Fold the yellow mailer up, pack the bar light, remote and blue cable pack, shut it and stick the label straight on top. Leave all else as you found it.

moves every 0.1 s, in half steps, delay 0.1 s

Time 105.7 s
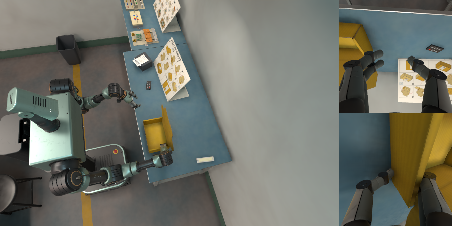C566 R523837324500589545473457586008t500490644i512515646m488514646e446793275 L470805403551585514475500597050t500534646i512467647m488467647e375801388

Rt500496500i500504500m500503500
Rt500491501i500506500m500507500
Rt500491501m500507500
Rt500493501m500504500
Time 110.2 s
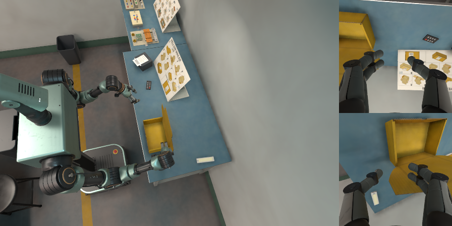C566 R522799307504592540483461591060t500460646i512538646m488538647e449774262 L470786403551585514475500597050t500534646i512467647m488467647e375782388

R507512390489520501500
R509512391487522501500 L498498499
R509514391489522501500
R509512391489522501500
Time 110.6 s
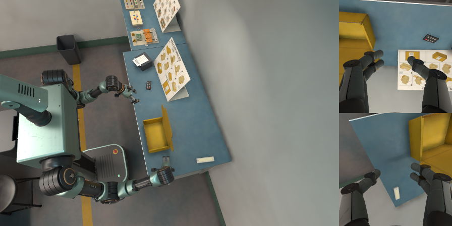C566 R525802284508594532498468595064t500459646i512540646m488540646e447773243 L470786403551585513475500597050t500534646i512467647m488467647e375782388

R507512388489520501500
R509512391489520501500
R507514390489520501500
R509512391489522501500
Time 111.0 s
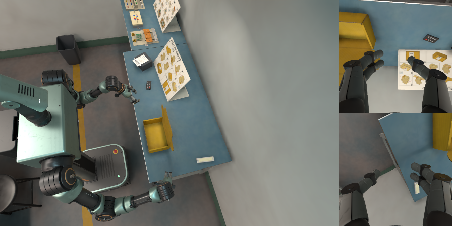C566 R527805261511597523512475596064t500459646i512540646m488540646e445768226 L470786403551585514475500597050t500534646i512467647m488467647e375782388

R508512392487522501500
R508510392487520501500
R508512394489520501500
R508512392489520501500
